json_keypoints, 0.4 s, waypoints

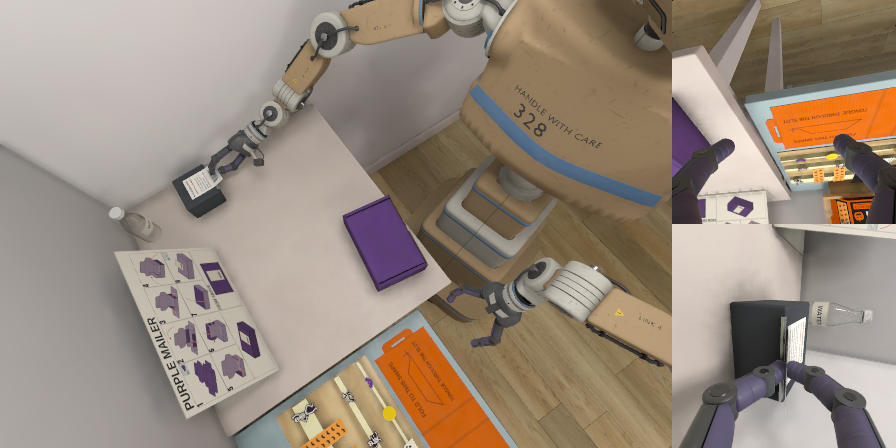R 548 -653 77, 90 -23 -38, 36 -10 93, 0, tips 0 -4 145, 0 8 146. L 419 98 94, 46 -19 -86, 40 92 1, 90, tips 0 54 146, 0 -53 147. Base. Camera 627 -23 971, -20 -28 -94, -68 73 -7
{"right": {"points": [440.6, -625.4, 122.0, 544.6, -652.4, 67.6, 551.8, -654.4, 86.2], "thumb": [0.0, -3.8, 145.0], "index": [0.0, 7.7, 146.1]}, "left": {"points": [363.5, 120.9, 197.8, 441.0, 148.2, 94.4, 397.2, 46.8, 93.8], "thumb": [0.0, 53.5, 146.1], "index": [0.0, -53.5, 146.6]}, "base": [0.0, 0.0, 0.000]}

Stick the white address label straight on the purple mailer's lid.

{"right": {"points": [433.1, -624.0, 157.3, 537.2, -650.4, 102.9, 544.6, -652.3, 121.8], "thumb": [0.0, 7.2, 139.1], "index": [0.0, -10.4, 136.7]}, "left": {"points": [363.2, 121.7, 197.9, 440.8, 149.2, 94.4, 396.9, 47.4, 93.9], "thumb": [0.0, 52.9, 146.1], "index": [0.0, -53.9, 146.7]}, "base": [0.6, 0.4, 0.001]}
